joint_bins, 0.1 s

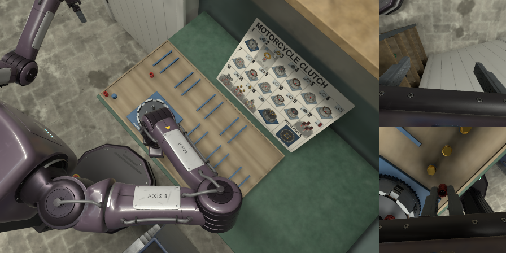R joints 91 57 -123 128 -63 -18 31, 314 -217 53, 0 0 -100, -82 -57 0, 15. L joints 26 12 8 86 18 -114 -59, 545 370 127, 0 1 -100, 50 87 0, 110. Torso joints 829. Base. Camera 221 -412 1056, 21 15 -97, 60 -80 1

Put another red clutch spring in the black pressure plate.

136 121 132 129 122 138 137 0 128 128 128 128 128 128 128 255 128 128 128 128
